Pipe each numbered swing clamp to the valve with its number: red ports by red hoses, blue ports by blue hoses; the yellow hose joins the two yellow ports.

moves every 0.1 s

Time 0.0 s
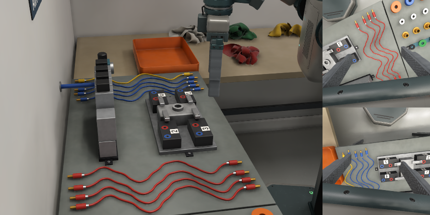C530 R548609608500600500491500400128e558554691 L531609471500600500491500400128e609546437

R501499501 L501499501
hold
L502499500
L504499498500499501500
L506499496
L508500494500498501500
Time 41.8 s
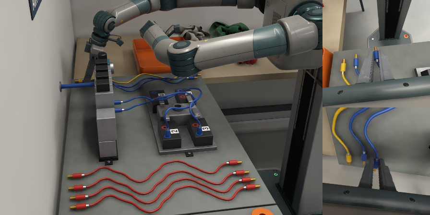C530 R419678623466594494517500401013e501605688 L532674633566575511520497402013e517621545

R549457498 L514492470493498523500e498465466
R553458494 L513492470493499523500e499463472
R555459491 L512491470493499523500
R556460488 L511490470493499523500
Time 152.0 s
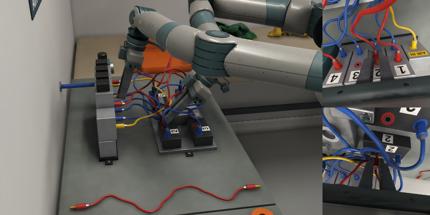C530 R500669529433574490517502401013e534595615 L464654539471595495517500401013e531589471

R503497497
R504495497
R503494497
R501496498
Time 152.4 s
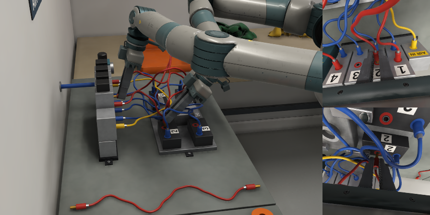C530 R501668528435575490517502401013e534594615 L464654539471596495517500401013e531589471

R501499499
R501503499
R501506499
R500508499
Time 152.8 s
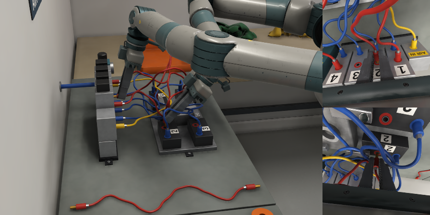C530 R501669528435575490517502402013e534594615 L464654539471596495517500401013e531589471

R500508499
hold
hold
hold
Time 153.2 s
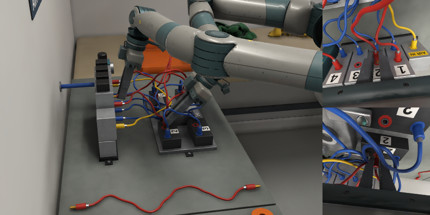C530 R501670528434574489517501402013e534596615 L464654539471596495517500401013e531589471

hold
hold
hold
R501503500
R501506501 L494499498
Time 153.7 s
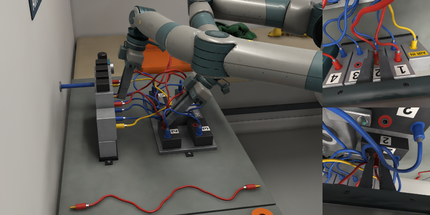C530 R501670528434574489517501402013e534596615 L464654539471596495517500401013e531589471

R500510501501500498500 L490500497500500502500
R500514501 L486500496499500504500
R500517501501500496500 L482500496499500506500
R500517501501500496500 L481500496499500506500
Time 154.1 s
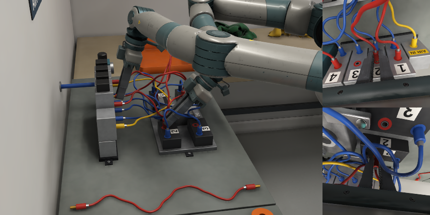C530 R501672528434574489518501402013e534597615 L463654539470595494517500401013e531590473

R500518501501500495500 L479500495500500507500
R500519502 L477500495500500508500
R501520502502500494500 L476500495500500508500
R501520502 L476500495
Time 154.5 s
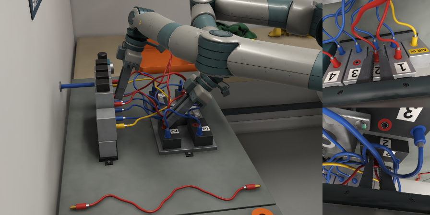C530 R501673528434574489518502402013e534598615 L461654539468595494517500401013e531591474

L481500496
R501511502501500496500 L487500497500500504500e500496497
R501506502500500497500 L494500498501500502500
R501502502500500498500 L498499498501500500500
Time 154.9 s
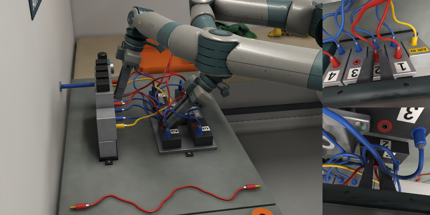C530 R501673528434575489518502402013e534598615 L461654539469595494517499401013e531590474

R501498502500500499500 L502499499501500499500
R500498501
Re500496498
hold
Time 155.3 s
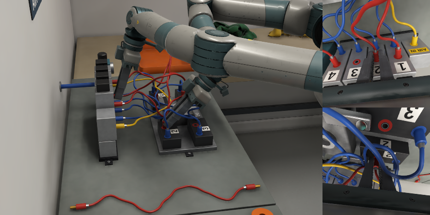C530 R501673528436576489518501402013e534597615 L461654539470595495517500401013e531589473

R500498501501501501500
hold
hold
hold
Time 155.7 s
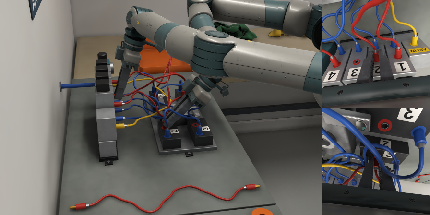C530 R501673528435575489518501402013e534597615 L461654539470595495517500401013e531590473

R500498501500501501510 L502500499500500500510
R500498501500500500506
hold
R501499502501500500500
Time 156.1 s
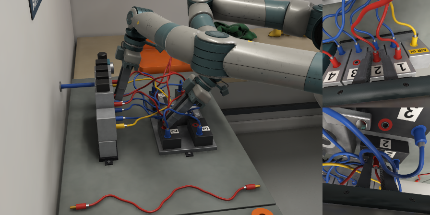C530 R501673528435575489518501402018e534596615 L461654539470595495517500401023e531590473

R503498502 L502495500
R508496502 L504488500
R515487503 L507475500
R521474504 L510461501
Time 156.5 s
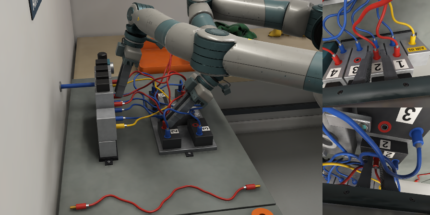C530 R503671528435575489518501402019e534596615 L462650539470595495517500401023e531588472

R521457504 L512449495
R516443503 L512443486e504469486
R508434500 L511448469500500500505e502469470
R503430498 L510459452
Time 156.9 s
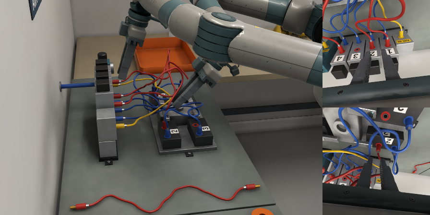C530 R508653530435575490518502402019e536584617 L466632534469595495517500401028e532578467

R505433491500501498503 L507476439500500500500
R513440481500501494500e508452487 L502493433
R524457467500501489503e500459470 L497507432
R534478454501500485500e492470455 L492518433500499500500
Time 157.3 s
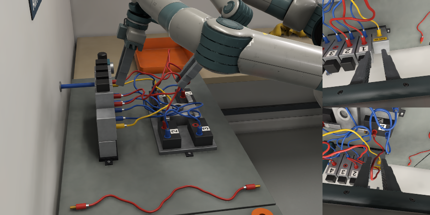C530 R512634523441580490517500401025e539567613 L466629512469595495517500401028e532575446

R540499447501500481503 L489525435500499501503
R542511445501501479500 L486530437
R540517449501502477500 L484533439e505520456
R537519455501502476500 L483534441
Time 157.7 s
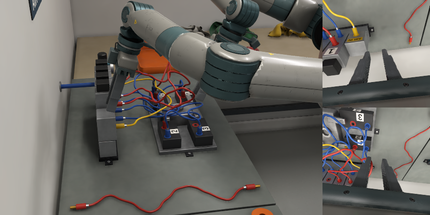C530 R526638505462592493515498401028e534564594 L461640490468595495518500402031e534581428

R534520462502501476500 L483535442
R531521467502501476500 L483536443499500501500
R529522470502501476503 L483536444
R527522472501501475500 L482536444
